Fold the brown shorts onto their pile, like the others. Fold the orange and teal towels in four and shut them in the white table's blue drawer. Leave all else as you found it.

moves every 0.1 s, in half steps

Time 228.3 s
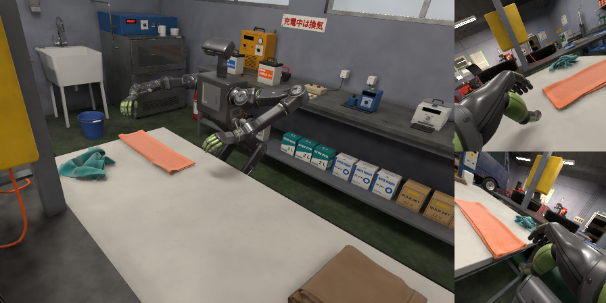C528 R372662649515581444486446417058t515510624i521584625m504584625r487584622l473586609e405642761 L494660551437577490562558554054t515488624i521419626m503418626r487418622l472416609e599596586

R481488477512472508500
R482490476511472509500
R484492477511472509500
R486496480512472508500
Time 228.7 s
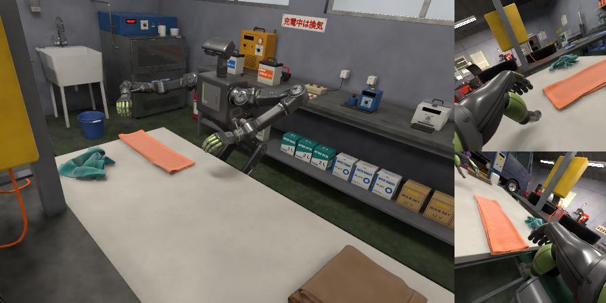C528 R368660645521587455507453412058t515510624i521584625m504584625r487584622l473586609e397647748 L494660551437577490562558554054t515488624i521419626m503418626r487418622l472416609e599596586

R487496482512474508500
R489500483502474506500
R492504484491472502500
R496510480487472500500
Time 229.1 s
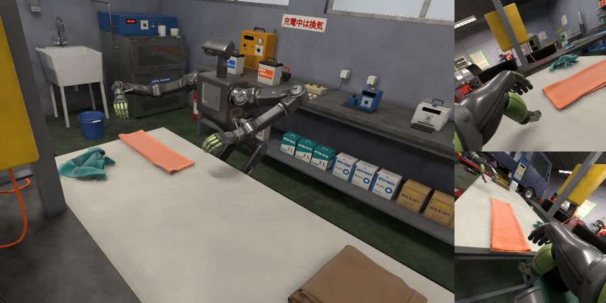C528 R366661642526588460527453416059t515510624i521584625m504584625r487584622l473586609e392651734 L494660551437577490562557554054t515488624i521419626m503419626r487418622l472416609e599596586

R499514477486472499500
R502520475484472500500
R507524471484472500500
R511528473487472500500
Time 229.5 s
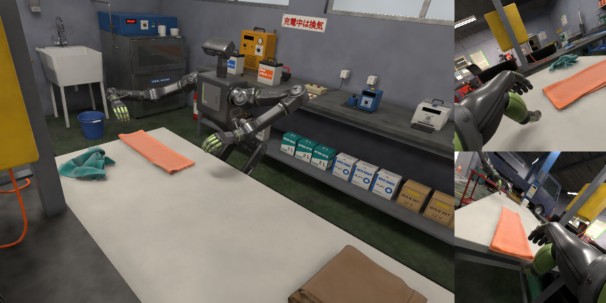C528 R367666635536583457544444430059t515510624i521584625m504584625r487584622l473586609e391654721 L494660551437577490562557554054t515488624i521419626m503419626r487418622l472416609e599596586

R512530474487472500500
R516532476487474500500
R518534477489476499500
R519536482493484501500
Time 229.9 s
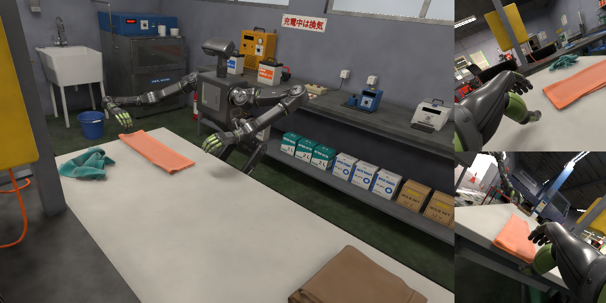C528 R371673630544579457556438445059t515510624i521584625m504584625r487584622l473586609e391656708 L494660551437577490562557554054t515488624i521419626m503419626r487418622l472416609e599596586

R518538485
R515536487500500500500
R512530490
R506518495
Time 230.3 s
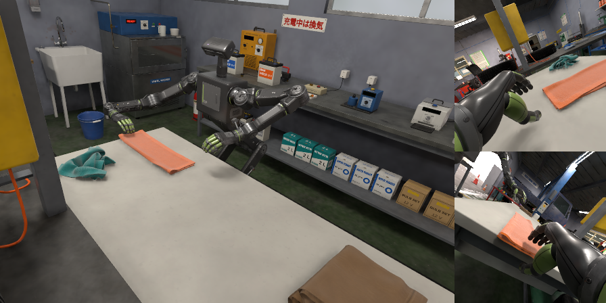C528 R374681627544579457557438445059t515510624i521584625m504584625r487584622l473586609e392659705 L494660551437577490562557554054t515488624i521419626m503419626r487418622l472416609e599596586

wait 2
R501498502
hold
R501502502
R500506503
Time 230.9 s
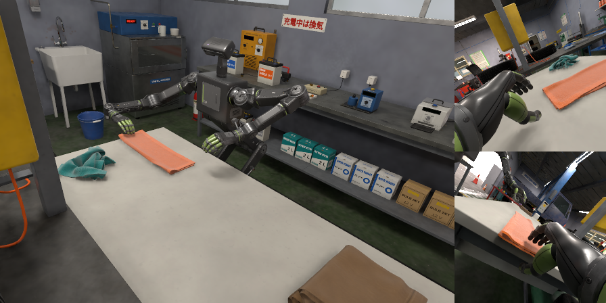C528 R374682627544579457557438445059t515510624i521584625m504584625r487584622l473586609e393660705 L494660551437577490562557554054t515488624i521419626m503419626r487418622l472416609e599596586

R500510503
R500510500
R500510500
R501508502
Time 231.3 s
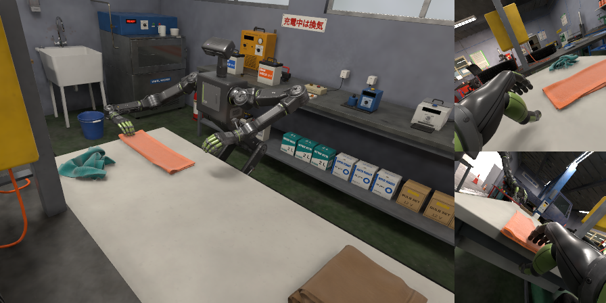C528 R374684627544579457557438445059t515510624i521584625m504584625r487584622l473586609e393660705 L494660551437577490562557554054t515488624i521419626m503419626r487418622l472416609e599596586

R501508502
R501508502
R501508502
R500498500
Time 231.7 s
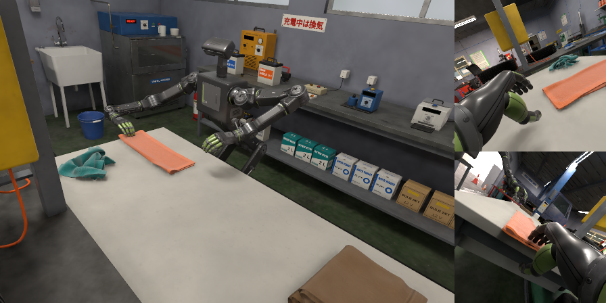C528 R374685627544578457556438445060t515510624i521585625m504585625r487584622l473586609e393661704 L494660551437577490562558554054t515488624i521419626m503419626r487418622l472416609e599596586

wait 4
Ri500499501
Rt500501500r500495500l500496500
R500500503t500511500i500494500m500497500r500494500l500495500
R498500504t500504500i500496499m500495500r500496500
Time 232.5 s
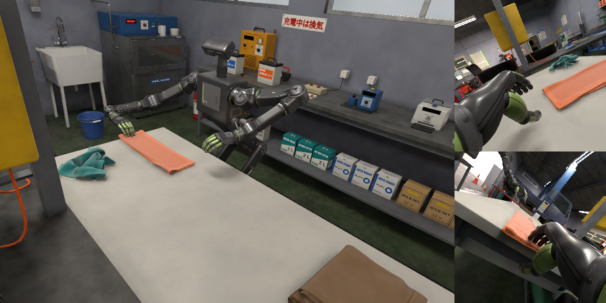C528 R374685627544579457557438445056t515513624i521583626m504584625r487581622l473582609e393660704 L494660551437577490562557554054t515488624i521419626m503419626r487418622l472416609e599596586

R498498504t500502500
R497498505t500505500i500497500m500498500r500497500l500498500
R495498504t501521496i500489499m500495499
R497496503t500503500i500495500m500495500r500495500l500496500
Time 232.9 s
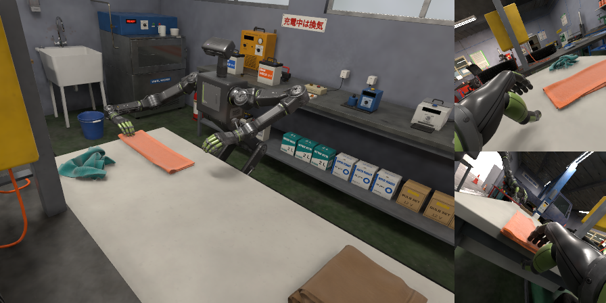C528 R373684628544579457557438445041t515523624i521579625m504581625r487579622l473580609e393660705 L494660551437577490562557554054t515488624i521419626m503419626r487418622l472416609e599596586

R497496503i500495500m500495500
Rt499494502i500496501m500496501r500495500l500496500
R500496503m500495500l500497500
R503496500t500503500i500494500m500495500r500495500l500495500
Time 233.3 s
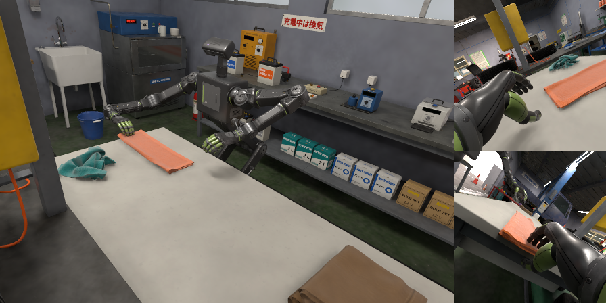C528 R373684628544579457557438445039t515521625i521576626m504576626r487574622l473575609e393660705 L494660551437577490562557554054t515488624i521419626m503419626r487418622l472416609e599596586

R503496497i500494500m500494500l500497500
R503496497t500505500i500492500m500494500r500494500l500495500
R502496499t500504500m500494500l500497500
R502496499t500506499i500493499m500497499r500494500l500494500
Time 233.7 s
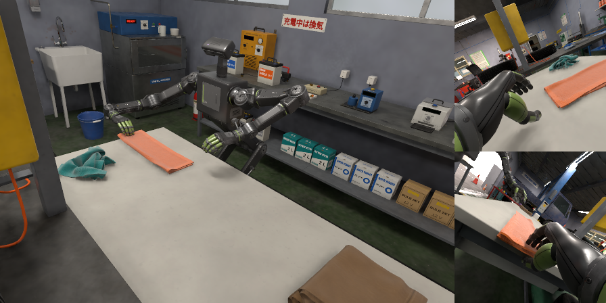C528 R374683627544579457557438445029t515526625i521570626m504570626r487568622l473570609e393660705 L494660551437577490562558554054t515488624i521419626m503419626r487418622l472416609e599596586

R502496499t502521494i500486496m500492498r500493499l500494500
R502496499t500504500i500493499m500494500r500495499l500496500
R503496497
R504496499t499496502i500502500m500496500r500497500l500497500
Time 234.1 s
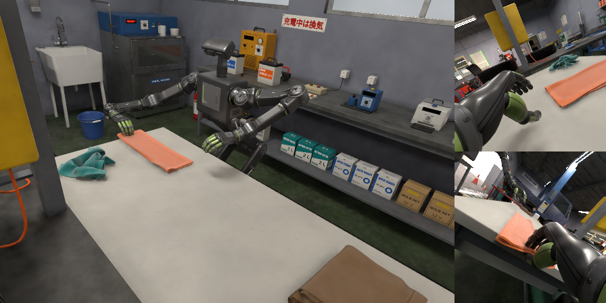C528 R374682627544579457557438445014t515534624i521562625m504564625r487562621l472564609e393660705 L494660551437577490562557554054t515488624i521419626m503419626r487418622l472416609e599596586

R504496499t500505499i500496499r500495500l500495500
R503496497t503524491i499486496m500493497
R503496497t505536481i499478492m501489495r500497500l500497500
R503496497t505534479i499478490m501489495r500497500l500498500
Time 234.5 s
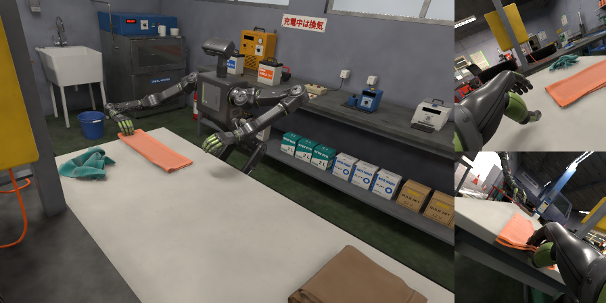C528 R375681626544579457557438445001t516543621i521559625m504559624r487558622l472559609e393660705 L494660551437577490562557554054t515488624i521419626m503418626r487418622l472416609e599596586

R502496499l500498500
R502496499t505531481i499477490m500491496r500498500
Rm500490496r500498500l500498500
Rt506532480i501475489r500498500
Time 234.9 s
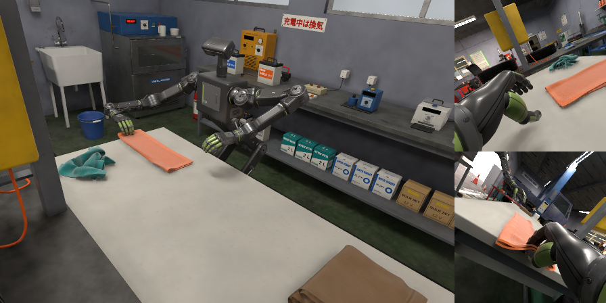C528 R375680625544579457557438445000t516544621i521560625m504558624r487555622l472557609e393660705 L494660551437577490562557554054t515488624i521419626m503419626r487418622l472416609e599596586

Rm501489496r500498500l500498500
hold
Rt506533480i499474489r500498500
Rl500499500
Rm500489495
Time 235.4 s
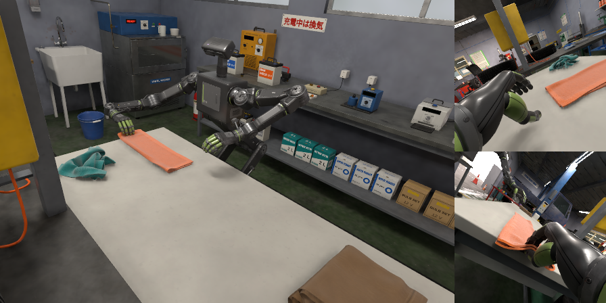C528 R375680625544579457557438445000t516544621i523559626m504557624r487554622l472555609e393660705 L494660551437577490562557554054t515488624i521419626m503419626r487418622l472416609e599596586

Rt505534479i497474488m500488495r501498499l501498500
hold
Rr500498499
Rt505535478r500498500
Ri497473487
R500498500
R503488497503500503500m502488494r500498499
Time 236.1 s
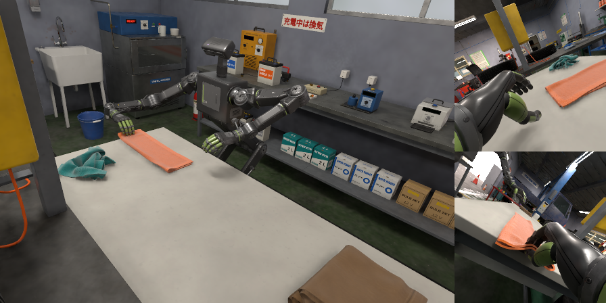C528 R375680625544579457557438445000t516544622i522559626m503556625r487553622l473553609e393660705 L494660551437577490562557554054t515488624i521419626m503418626r487418622l472416609e599596586

R508476494505500506500
R512462490508500509500
R517454486511500509500
R519450482513500513500
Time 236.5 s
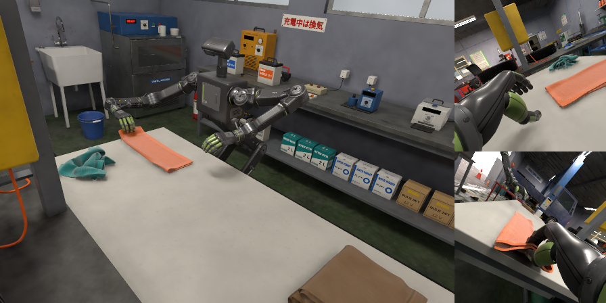C528 R378673623539584462560445442000t517545622i523559626m505556625r487551621l473553609e391657707 L494660551437577490562557554054t515488624i521419626m503419626r487418622l472416609e599596586

R522450479513500515500
R525448477513500515500
R526450475514500514500
R528450474514500514500
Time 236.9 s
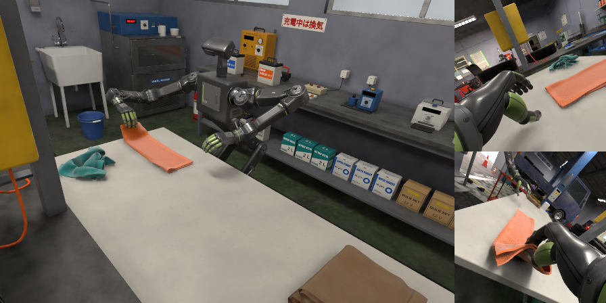C528 R383663618529591472566459436000t517545622i523559626m505556625r487551621l473553609e388651704 L494660551437577490562557554054t515488624i521419626m503419626r487418622l472416609e599596586

R529452473513500515500
R531456471514500517500
R532456470516500516500
R531460471514500514500
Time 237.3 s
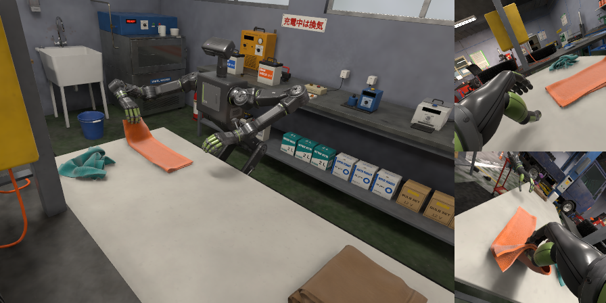C528 R389654612518597483569475432000t517544622i523559626m505556625r487551621l473553609e386643697 L494660551437577490562557554054t515488624i521419626m503419626r487418622l472416609e599596586

R528466474510500512500
R523474478508500509500
R518480485506500508500
R508488494
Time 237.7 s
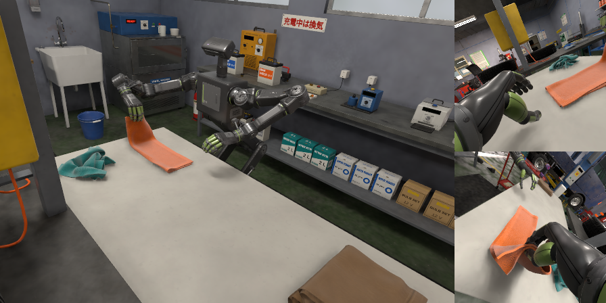C528 R394648607510599490571486431000t517544622i523559626m505556625r487551621l473553609e386638690 L494661551437577490562557554054t515488624i521419626m503419626r487418622l472416609e599596586

hold
R500498503500500500500
hold
hold
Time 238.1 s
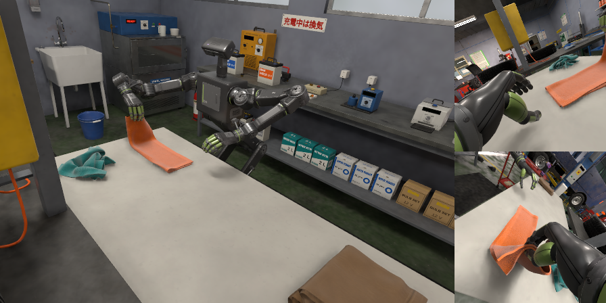C528 R394648607510599491571486431000t517544622i523559626m505556625r487551621l473553609e386637690 L494660551437577490562557554054t515488624i521419626m503419626r487418622l472416609e599596586

R500498503 B500505500
B499514500
B499526500
B499536500
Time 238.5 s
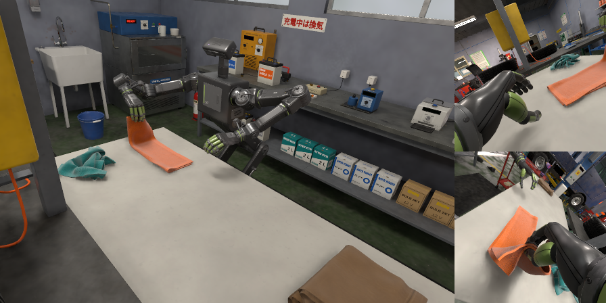C528 R398648604510599490571486431000t517544622i523559626m505556625r487551621l473553609e391637686 L497660548437577490562557554054t515488624i521419626m503418626r487418622l472416609e603596583

B498545500
B498552500
B498556500
B498558500
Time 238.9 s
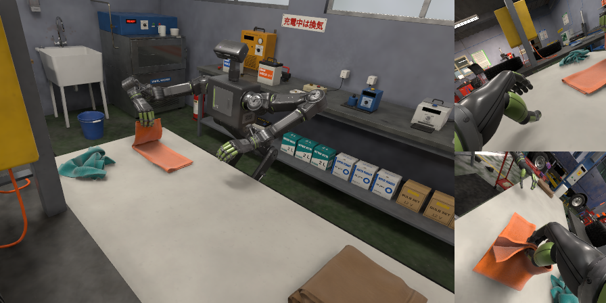C528 R414648588510599490571486431000t517544622i523559626m505556625r487551621l473553609e407637670 L514660532437577490562557554054t515488624i521419626m503418626r487418622l472416609e619596567

B498557500
B498554500
B498548500
B498541499
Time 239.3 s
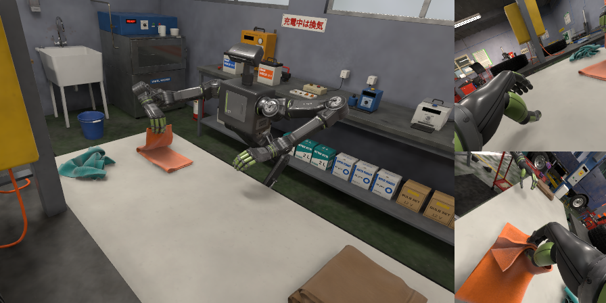C528 R432648571510599491571486431000t517544622i523559626m505556625r487551621l473553609e424637654 L531661514437577490562557554054t515488624i521419626m503418626r487418622l472416609e636596551

B499531499
B499520500
B499509501
hold
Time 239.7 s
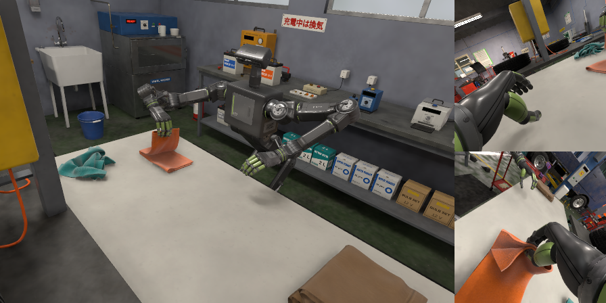C528 R439648564510599491571486431000t517544622i523559626m505556625r487551621l473553609e431637648 L539661508437577490562557554054t515488624i521419626m503418626r487418622l472416609e644596544

hold
hold
hold
hold
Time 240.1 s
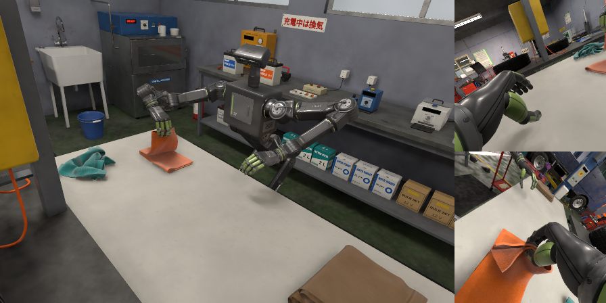C528 R439648565510599490571486431000t517544622i523559626m505556625r487551621l473553609e431637647 L538660509437577490562557554054t515488624i521419626m503419626r487418622l472416609e643596544

hold
hold
hold
hold
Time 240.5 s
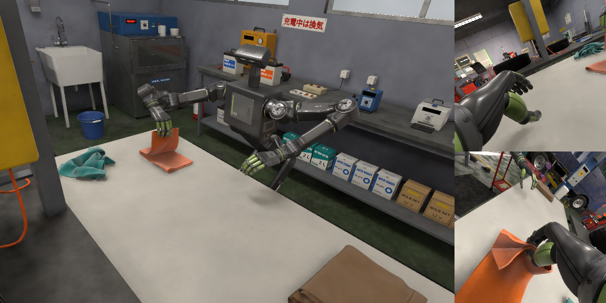C528 R439648564510599490571486431000t517544622i523559626m505556625r487551621l473553609e431637647 L538660508437577490562557554054t515488624i521419626m503419626r487418622l472416609e644596544

hold
hold
hold
hold
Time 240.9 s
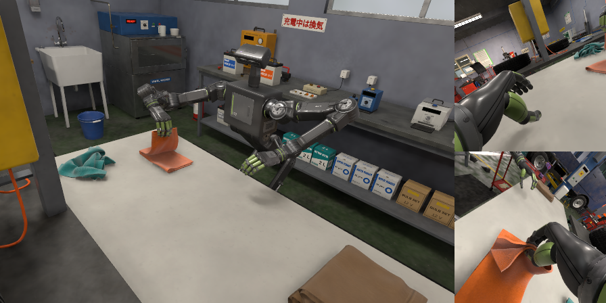C528 R439648564510599490571486431000t517544622i523559626m505556625r487551621l473553609e431637647 L538660508437577490562557554054t515488624i521419626m503418626r487418622l472416609e644596544

hold
hold
hold
hold
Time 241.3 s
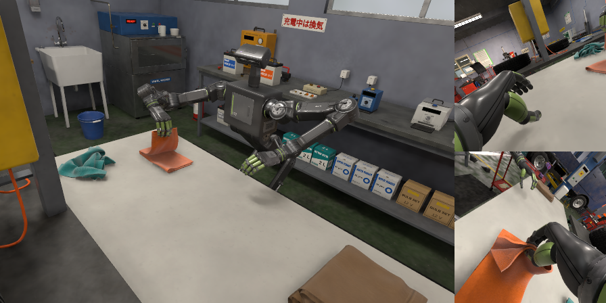C528 R439648564510599490571486431000t517544622i523559626m505556625r487551621l473553609e431637647 L538660508437577490562557554054t515488624i521419626m503418626r487418622l472416609e644596544

hold
hold
hold
hold
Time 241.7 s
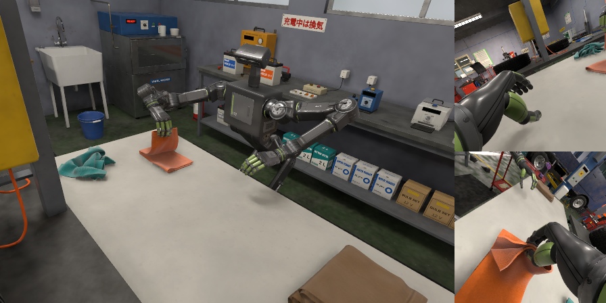C528 R439648564510599490571486431000t517544622i523559626m505556625r487551621l473553609e431637647 L538660508437577490562557554054t515488624i521419626m503419626r487418622l472416609e644596544

hold
hold
hold
hold
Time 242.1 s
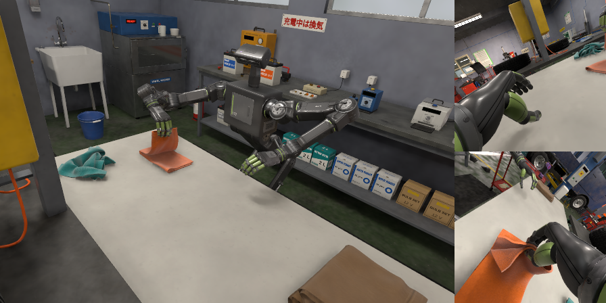C528 R439648564510599490571486431000t517544622i523559626m505556625r487551621l473553609e431637647 L538660508437577490562557554054t515488624i521419626m503418626r487418622l472416609e644596544

hold
hold
hold
hold
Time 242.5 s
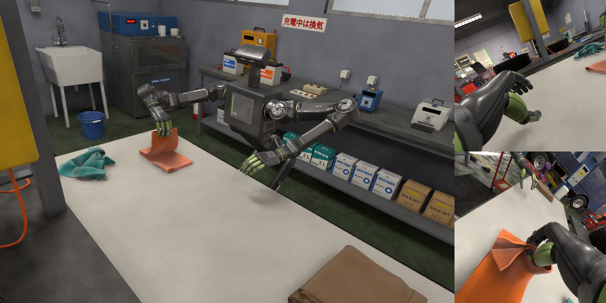C528 R439648564510599490571486431000t517544622i523559626m505556625r487551621l473553609e431637647 L538660508437577490562557554054t515488624i521419626m503419626r487418622l472416609e644596544

hold
hold
hold
hold
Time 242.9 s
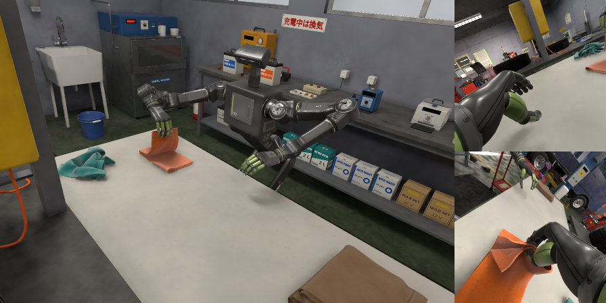C528 R439648564510599490571486431000t517544622i523559626m505556625r487551621l473553609e431637647 L538660508437577490562557554054t515488624i521419626m503419626r487418622l472416609e644596544

hold
hold
hold
hold
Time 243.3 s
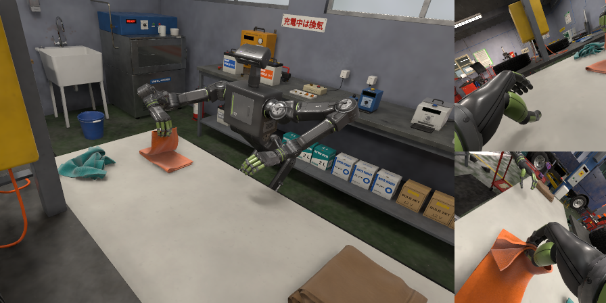C528 R439648564510599490571486431000t517544622i523559626m505556625r487551621l473553609e431637647 L538660508437577490562557554054t515488624i521419626m503419626r487418622l472416609e644596544

hold
hold
hold
hold
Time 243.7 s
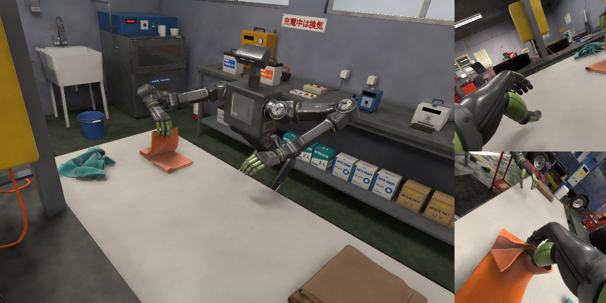C528 R439648564510599490571486431000t517544622i523559626m505556625r487551621l473553609e431637647 L538660508437577490562557554054t515488624i521419626m503419626r487418622l472416609e644596544

hold
hold
hold
hold
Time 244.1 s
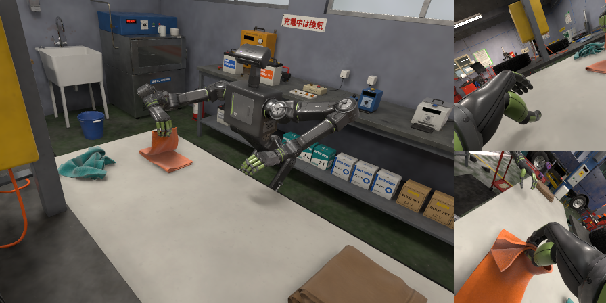C528 R439648564510599490571486431000t517544622i523559626m505556625r487551621l473553609e431637647 L538660508437577490562557554054t515488624i521419626m503418626r487418622l472416609e644596544

hold
R504500499504500505500
R509504495508500509500
R512506490510500512500
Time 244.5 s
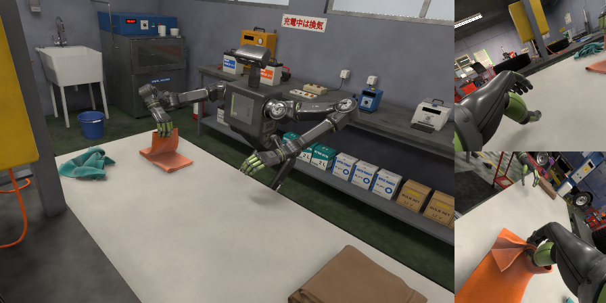C528 R440649563506600494571492430000t517544622i523559626m505556625r487551621l473553609e431636646 L538660508437577490562557554054t515488624i521419626m503418626r487418622l472416609e644596544

R515510487514500514500
R517514486517500517500
R520516486517498520500
R520516486517498520500l500499500
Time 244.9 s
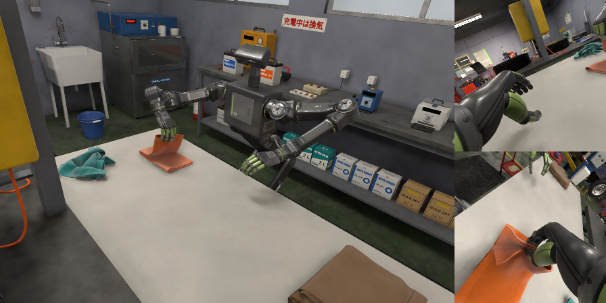C528 R443652560492599507572510431000t517544622i523559626m505556625r487551621l473553609e433633639 L538661508437577490562557554054t515488624i521419626m503419626r487418622l472416609e644596544

R518516485518500519500
R520518483518500519500
R520520483518500519500
R518522485517500520500
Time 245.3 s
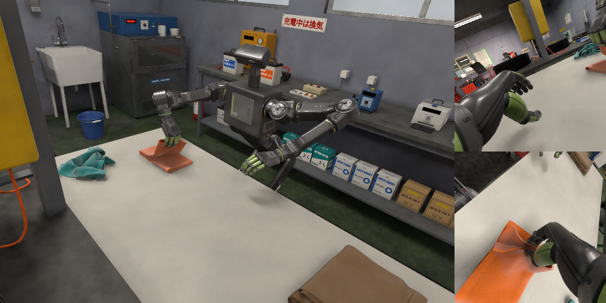C528 R447657557478595521568530434000t517544622i523558626m505555625r487551621l473552609e436629631 L538661508437577490562557554054t515488624i521419626m503419626r487418622l472416609e644596544

R518522485517500520500
R521522485518498519500
R521524485518498519500e527484457
R521526485517500520500e527476457
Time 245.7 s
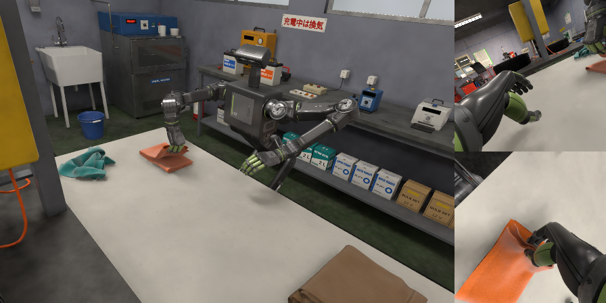C528 R451663553465587534563549440000t517544622i523558626m505555624r487551621l473552609e441627621 L538660508437577490562557554054t515488624i521419626m503419626r487418622l472416609e644596544

R520528483517500520500
R520530483517500520500
R521530485518500519500
R520528486517500517500
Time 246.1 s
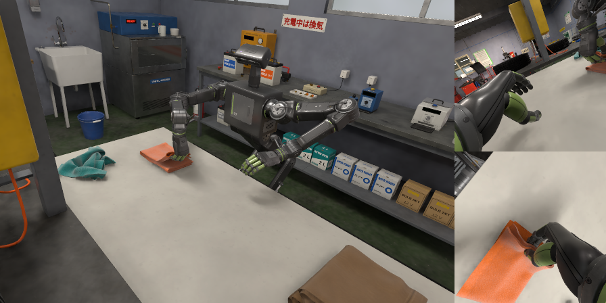C528 R455669549453576546554565447000t517544622i523558626m505555624r487551621l473552609e449624612 L538661508437577490562557554054t515488624i521419626m503419626r487418622l472416609e643596544

R518526487514498517500e540492461
R515522490512498514500e537492466
R509516492508500509500e529492476
R503508497504500505500e517496486
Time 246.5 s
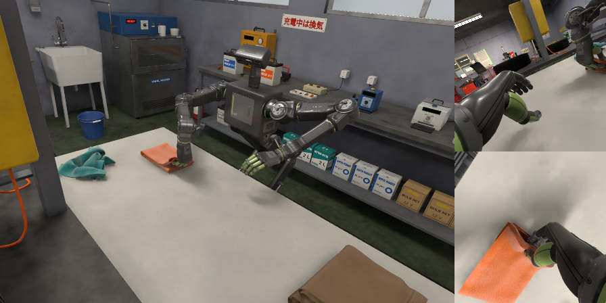C528 R457674547447567552548574453000t517544622i523558626m505555624r487551621l473552609e457623605 L538661508437577490562557554054t515488624i521419626m503419626r487418622l472416609e644596544

R501502502
hold
hold
hold
hold
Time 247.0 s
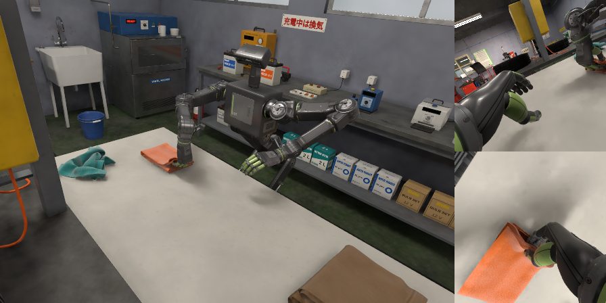C528 R457674547446567551548574454000t517544622i523558626m505555624r487551621l473552609e457623604 L538661508437577490562557554054t515488624i521419626m503419626r487418622l472416609e644596544

R501496504
hold
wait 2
Rt504533480i497476489m499490495l500501500
R501498502t501519491i497484494m499494497r500502500l500503500
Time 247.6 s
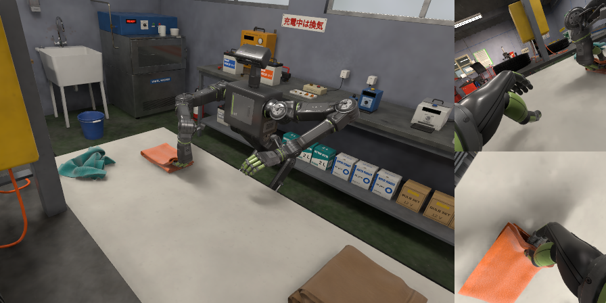C528 R457674547446567551548574453000t516543622i522558626m505555624r487551621l473552609e457623604 L538660508437577490562557554054t515488624i521419626m503418626r487418622l472416609e644596544

Rt499499500i499496498m499501500r500506500l500506500
R503500503t499492502i500499500m500503501r500507500l500506500
R504500502t499489502i500502500m500506501r500508500l500507500
R503500500t500490502i500503500m501505501l500506500
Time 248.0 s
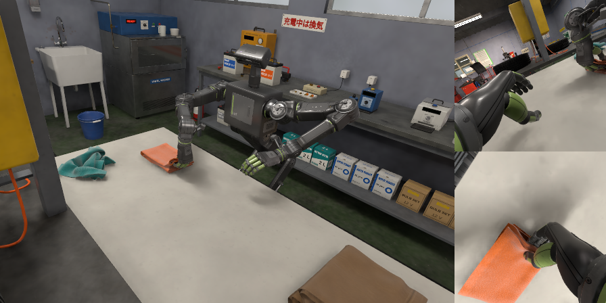C528 R458674547446567551548574454008t515536624i521559626m504559625r487558621l473560609e457623604 L538660508437577490562557554054t515488624i521419626m503418626r487418622l472416609e644596544

R503498500t500491501i500506500m500506500r500506500l500507500
R503498500t500497500i500504500m500503500
R504498499t500497500i500505500m500504500r500505500l500505500
R504496499
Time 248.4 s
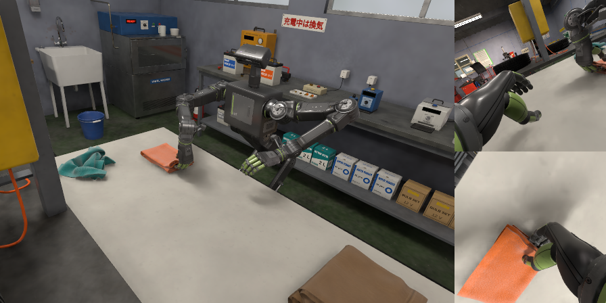C528 R458674546446567551548574454021t515529625i521565626m504565626r487565621l473567609e458623604 L538660508437577490562557554054t515488624i521419626m503418626r487418622l472416609e644596544

R506494498t500496500i500504500m500505500r500505500l500505500
R509492492499500498500i500503500
R518490485497500497500t500495500i500505500m500505500r500505500l500505500
R531486474495500494500
